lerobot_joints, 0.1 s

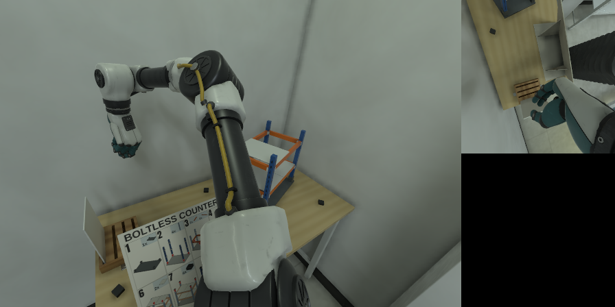R joints -27 129 60 -38 80 -18, 495 -526 399, 65 0 -76, -76 12 -64, 14, tips 14 32 124, 23 61 125, 6 62 125, -10 40 66, -22 39 59. Torso joints 322. Base. Head -76 29. Camera 39 -95 707, 18 -84 -50, -97 -23 5
{"j1.pos": -26.5, "j2.pos": 129.2, "j3.pos": 60.2, "j4.pos": -37.9, "j5.pos": 79.5, "j6.pos": -18.3, "grip.pos": 15, "thumb_x.pos": 14.5, "thumb_y.pos": 32.4, "thumb_z.pos": 124.0, "index_x.pos": 23.3, "index_y.pos": 61.3, "index_z.pos": 125.1, "middle_x.pos": 6.2, "middle_y.pos": 61.6, "middle_z.pos": 125.4, "ring_x.pos": -9.9, "ring_y.pos": 40.2, "ring_z.pos": 65.9, "little_x.pos": -21.7, "little_y.pos": 39.4, "little_z.pos": 59.4, "t1.pos": 322.2, "forward.pos": 0.0, "left.pos": 0.0, "turn_left.pos": 0.0, "pan.pos": -76.5, "tilt.pos": 29.4}

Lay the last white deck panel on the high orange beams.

{"j1.pos": -26.8, "j2.pos": 129.2, "j3.pos": 60.3, "j4.pos": -37.8, "j5.pos": 79.3, "j6.pos": -18.2, "grip.pos": 15, "thumb_x.pos": 14.5, "thumb_y.pos": 32.2, "thumb_z.pos": 124.0, "index_x.pos": 23.3, "index_y.pos": 61.5, "index_z.pos": 125.1, "middle_x.pos": 6.1, "middle_y.pos": 61.5, "middle_z.pos": 124.7, "ring_x.pos": -9.8, "ring_y.pos": 40.3, "ring_z.pos": 65.9, "little_x.pos": -21.5, "little_y.pos": 39.4, "little_z.pos": 59.4, "t1.pos": 322.2, "forward.pos": 0.1, "left.pos": 0.1, "turn_left.pos": 0.0, "pan.pos": -76.4, "tilt.pos": 29.4}
